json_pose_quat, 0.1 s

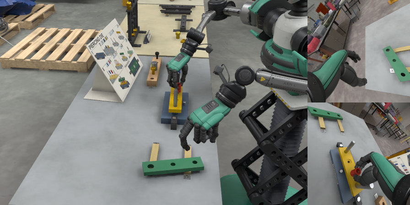R 442 -139 113, -1 1 -100, 88 48 0, 17, tips 14 27 124, 24 60 125, 6 60 125, -10 43 56, -22 42 51. L 496 397 216, 0 1 -100, -98 -19 0, 66, tips 15 -6 125, 24 -87 125, 6 -87 126, -10 -40 66, -22 -39 59. Base. Camera 732 1115 782, -13 -85 -51, -99 14 0
{"right": {"position": [0.442, -0.139, 0.113], "rotation": [0.005, -0.509, -0.861, -0.002], "gripper": 0.017, "thumb": [0.014, 0.027, 0.124], "index": [0.024, 0.060, 0.125], "middle": [0.006, 0.060, 0.125], "ring": [-0.010, 0.043, 0.056], "little": [-0.022, 0.042, 0.051]}, "left": {"position": [0.496, 0.397, 0.216], "rotation": [0.003, -0.771, 0.636, 0.001], "gripper": 0.066, "thumb": [0.015, -0.006, 0.125], "index": [0.024, -0.087, 0.125], "middle": [0.006, -0.087, 0.126], "ring": [-0.010, -0.040, 0.066], "little": [-0.022, -0.039, 0.059]}, "base": [0.000, 0.000, 0.000]}

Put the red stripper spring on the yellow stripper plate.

{"right": {"position": [0.444, -0.139, 0.111], "rotation": [0.008, -0.509, -0.861, -0.005], "gripper": 0.002, "thumb": [0.016, 0.042, 0.120], "index": [0.022, 0.049, 0.122], "middle": [0.006, 0.054, 0.123], "ring": [-0.011, 0.042, 0.056]}, "left": {"position": [0.497, 0.397, 0.216], "middle": [0.006, -0.088, 0.126], "little": [-0.021, -0.040, 0.059]}}
